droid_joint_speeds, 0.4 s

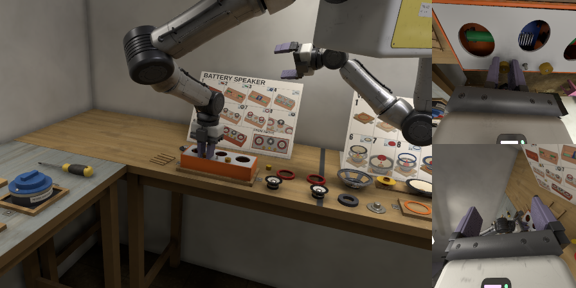R joints -8 11 -23 137 12 -47 -124, 410 -71 362, 83 52 -21, 12 -54 -83, 94. L joints 49 42 -95 97 52 -64 -172, 404 210 74, 0 0 -100, -85 -53 0, 20. Torso joints 550. Base. Camera -474 742 519, 78 -50 -37, -52 -85 7

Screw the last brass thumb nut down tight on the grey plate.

[0.00, 0.00, 0.00, 0.00, 0.00, 0.00, 0.00, 0.00, 0.00, 0.00, 0.00, 0.01, 0.00, -0.01, -0.01, 0.63, 0.000, 0.000, 0.000, 0.000]
